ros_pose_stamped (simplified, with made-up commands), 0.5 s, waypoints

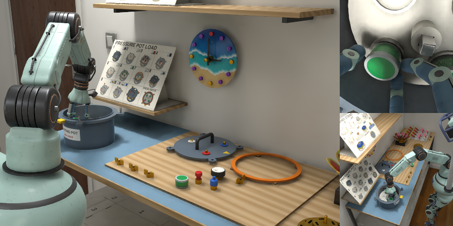R 424 446 98, -15 15 -98, -38 -92 -8, 38, tips 0 -53 148, 12 8 148, -11 7 149. Base. Camera -560 -1015 658, 70 65 -29, 68 -74 0
pose: {position: {x: 0.4244, y: 0.4462, z: 0.0977}, orientation: {x: -0.976, y: 0.192, z: 0.088, w: 0.058}}
gripper: {position: 0.0383}
thumb: {thumb_x: 0.0000, thumb_y: -0.0531, thumb_z: 0.1478}
index: {index_x: 0.0123, index_y: 0.0081, index_z: 0.1480}
middle: {middle_x: -0.0114, middle_y: 0.0074, middle_z: 0.1491}
base: {forward: 0.0000, left: 0.0000, turn_left: 0.000}

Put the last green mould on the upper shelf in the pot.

gripper: {position: 0.0444}
thumb: {thumb_x: 0.0000, thumb_y: -0.0540, thumb_z: 0.1470}
index: {index_x: 0.0159, index_y: 0.0094, index_z: 0.1481}
middle: {middle_x: -0.0159, middle_y: 0.0094, middle_z: 0.1490}
